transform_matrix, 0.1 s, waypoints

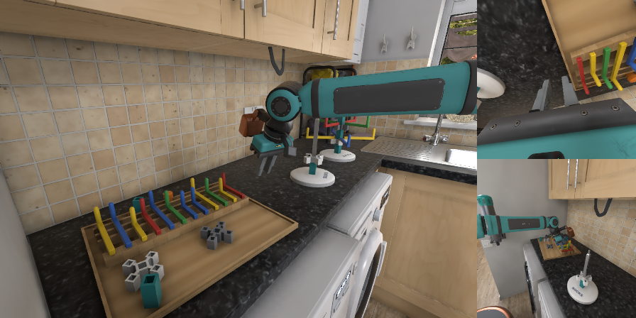R 665 345 116, 39 3 -92, -8 100 0, 22. Base. Camera 132 698 363, 85 -43 -31, -46 -89 -2
matrix: -0.917 -0.082 0.390 0.665 -0.076 0.997 0.029 0.345 -0.391 -0.003 -0.920 0.116; gripper: 0.022
base: 0.000 0.000 0.000

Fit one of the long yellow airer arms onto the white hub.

matrix: -0.979 -0.161 0.128 0.668 -0.159 0.987 0.019 0.432 -0.129 -0.002 -0.992 0.112
